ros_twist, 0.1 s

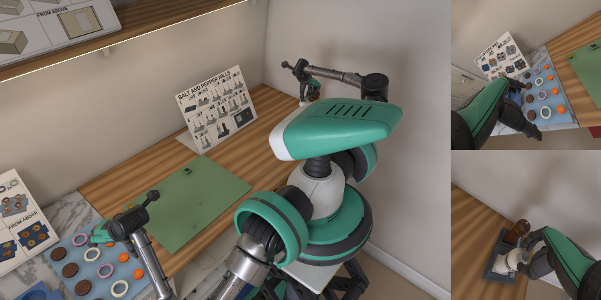R 435 -616 187, 0 0 -100, -9 -100 0, 33, tips 15 23 124, 24 70 125, 6 71 126, -9 40 62, -21 39 56. L 342 480 239, 0 0 -100, -96 -26 0, 96, tips 15 12 123, 21 -106 124, 4 -106 125, -13 -107 122, -28 -104 102. Base. Camera -231 654 1037, 52 -55 -65, -73 -69 0

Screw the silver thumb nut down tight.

right_twist: {linear: {x: -0.006, y: -0.008, z: -0.001}, angular: {x: 0.00, y: 0.00, z: 0.87}}
right_gripper: {position: 0.033}
right_thumb: {thumb_x: 0.000, thumb_y: 0.000, thumb_z: 0.000}
right_index: {index_x: 0.000, index_y: 0.000, index_z: 0.000}
right_middle: {middle_x: 0.000, middle_y: 0.000, middle_z: 0.000}
right_ring: {ring_x: -0.005, ring_y: 0.001, ring_z: 0.011}
right_little: {little_x: 0.000, little_y: 0.000, little_z: 0.000}
left_twist: {linear: {x: 0.000, y: 0.000, z: 0.000}, angular: {x: 0.00, y: 0.00, z: 0.00}}
left_gripper: {position: 0.096}
left_thumb: {thumb_x: 0.000, thumb_y: 0.000, thumb_z: 0.000}
left_index: {index_x: 0.000, index_y: 0.000, index_z: 0.000}
left_middle: {middle_x: 0.000, middle_y: 0.000, middle_z: 0.000}
left_ring: {ring_x: 0.000, ring_y: 0.000, ring_z: 0.000}
left_little: {little_x: 0.000, little_y: 0.000, little_z: 0.000}
cmd_vel: {linear: {x: 0.000, y: 0.000}, angular: {z: 0.00}}
